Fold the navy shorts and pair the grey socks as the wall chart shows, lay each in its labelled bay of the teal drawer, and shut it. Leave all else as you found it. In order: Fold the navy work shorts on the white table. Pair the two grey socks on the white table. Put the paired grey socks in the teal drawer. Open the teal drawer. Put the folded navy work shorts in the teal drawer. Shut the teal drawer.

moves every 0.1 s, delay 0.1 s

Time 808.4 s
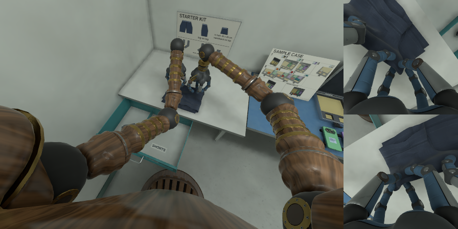C559 R542673406500600496501504600008t500491678i532497678m501518679r469499678e604611325 L502674422498600496459496409008t500503674i534501679m503475684r467500679e490638325 E510558

R500476499e498480502 L499476499e500478503
R500480499e497481502 L499480499e500479503
R499482499e497482501 L499483499e499480502
R499481499e497482501 L499482499e499479502
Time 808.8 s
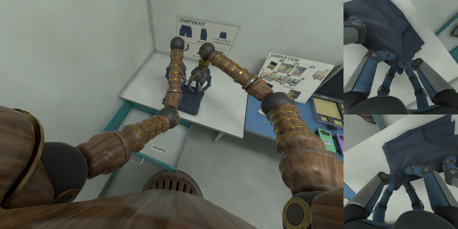C559 R542672406500600496500504600008t500491678i532497678m501518679r469499678e604610326 L502672422498600496459496409008t500503674i534501679m503475684r467500679e491637326 E510558

R499480499e497481501 L498481499e499478502
R499478499e497479502 L498479499e499477503
R499479499e497479502 L499480499e499478503
R499480499e497480502 L499480499e499478503
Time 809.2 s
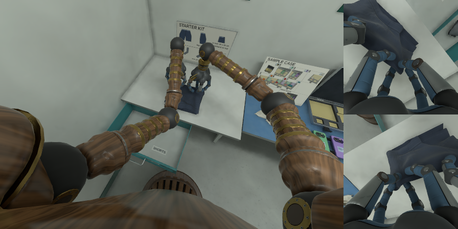C559 R542672406500600496500504600008t500491678i532497678m501518679r469499678e604611325 L502673421498600496459496409008t500503674i534501679m503475684r467500679e491637325 E510558

R500481499e497481501 L499480499e499478502
R500478499e497480501 L499478499e500477503
R499479499e497480501 L499480499e500478503
R499479498e497480502 L499480499e499478503
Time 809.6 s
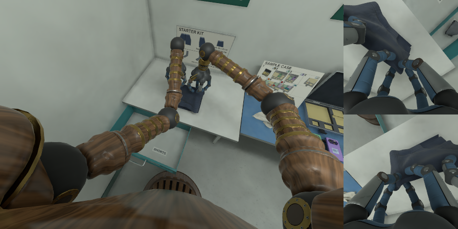C559 R542672406500600496500504600008t500491678i532497678m501518679r469499678e604611325 L502672421498600496459496409008t500503674i534501679m503475684r467500679e491637325 E510558

R499480498e497480501 L498480499e499478503
R499479499e497480502 L498480499e499478503
R499480499e497481502 L499481499e499479503
R499482499e497482501 L499483499e499479502
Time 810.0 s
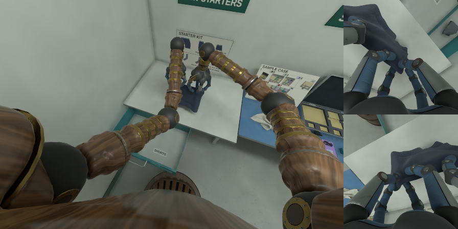C559 R542672406500600496501504600008t500491678i532497678m501518679r469499678e604611325 L502673421498600496459496409008t500503674i534501679m503475684r467500679e491637325 E510558

R499486499e497482501 L499486499e499480501
R499492499e497489501 L499492499e499485501
hold
hold
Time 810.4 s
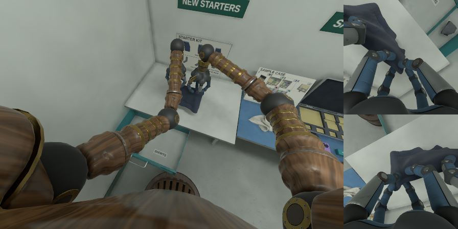C559 R542674406500600496501504600008t500491678i532498678m501518679r469499678e604610325 L502675422498600496459496409008t500503674i533501679m503475684r467500679e491637325 E510558

hold
hold
hold
hold
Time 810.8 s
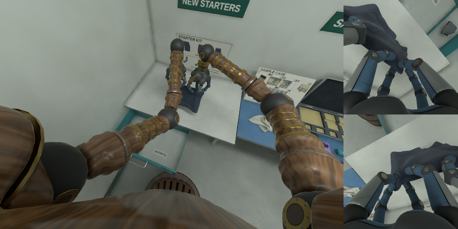C559 R542674406500600496501504600008t500491678i532498678m501518679r469499678e604610325 L502675421498600496459496409008t500503674i533501679m503475684r467500679e490637325 E510558

hold
hold
hold
hold
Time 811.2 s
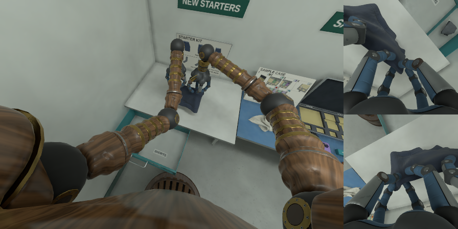C559 R542674406500600496501504600008t500491678i532498678m501518679r469499678e604610325 L502675421498600496459496409008t500503674i534501679m503475684r467500679e491637325 E510558

hold
hold
hold
hold
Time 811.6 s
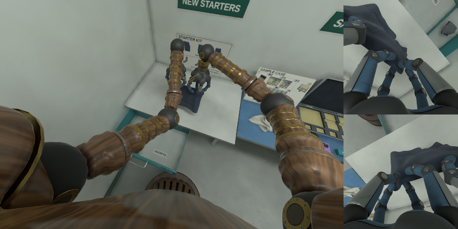C559 R542674406500600496501504600008t500491678i532498678m501518679r469499678e604610325 L502675421498600496459496409008t500503674i534501679m503475684r467500679e491637325 E510558

hold
hold
hold
hold
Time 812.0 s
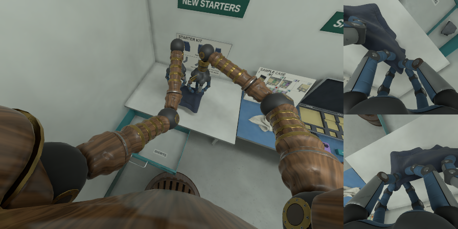C559 R542674406500600496501504600008t500491678i532498678m501518679r469499678e604610325 L502675421498600496459496409008t500503674i534501679m503475684r467500679e491637325 E510558

hold
hold
hold
hold
